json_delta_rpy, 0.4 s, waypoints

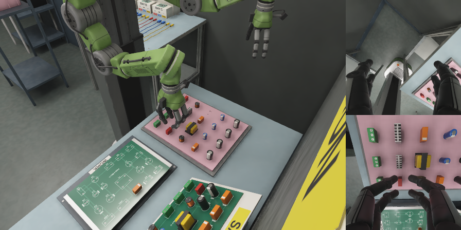R 418 -163 64, 1 -1 -100, 100 6 1, 21, tips 18 -18 146, 18 18 147, -18 19 146, -18 -19 146. L 472 295 191, 0 0 -100, 64 -77 0, 126, tips 18 74 147, 18 -74 147, -18 -74 147, -18 74 147. Base. Camera 829 -576 682, -49 50 -71, 73 68 -3

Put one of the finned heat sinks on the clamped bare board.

{"right": {"position": {"x": -9.3, "y": 32.3, "z": -10.3}, "rotation": {"roll": 0.6, "pitch": 0.3, "yaw": 0.0}, "thumb": {"thumb_x": 0.0, "thumb_y": -0.4, "thumb_z": -0.4}, "index": {"index_x": 0.0, "index_y": -0.1, "index_z": 0.0}, "middle": {"middle_x": 0.0, "middle_y": -0.3, "middle_z": 0.2}, "ring": {"ring_x": 0.0, "ring_y": 0.5, "ring_z": -0.1}}, "left": {"position": {"x": 0.1, "y": -0.2, "z": 0.1}, "rotation": {"roll": -0.1, "pitch": -0.1, "yaw": 0.0}}}
